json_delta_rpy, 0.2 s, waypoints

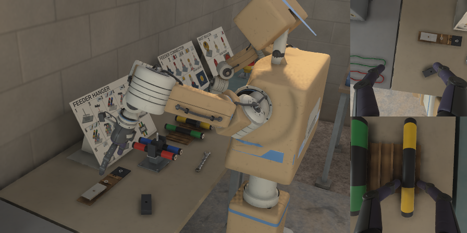R 441 -431 30, 35 0 -94, 0 -100 0, 35, tips 0 -26 146, 0 25 146. L 389 364 245, 34 6 -94, 17 -99 0, 105, tips 0 61 146, 0 -60 147. Base. Camera -251 1210 894, 41 -81 -43, -88 -47 4

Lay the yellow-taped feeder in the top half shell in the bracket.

{"right": {"position": {"x": 0.1, "y": 0.0, "z": 0.3}, "rotation": {"roll": 0.3, "pitch": 0.1, "yaw": 0.0}, "grip": 0.16, "thumb": {"thumb_x": 0.0, "thumb_y": 6.8, "thumb_z": 0.1}, "index": {"index_x": 0.0, "index_y": -6.8, "index_z": 0.0}}, "left": {"position": {"x": -0.2, "y": -0.3, "z": 0.1}, "rotation": {"roll": -0.3, "pitch": 0.3, "yaw": 0.4}, "grip": 0.84, "thumb": {"thumb_x": 0.0, "thumb_y": 0.4, "thumb_z": -0.1}, "index": {"index_x": 0.0, "index_y": 0.1, "index_z": 0.1}}, "base": {"forward": -0.1, "left": -0.1, "turn_left": 0.1}}
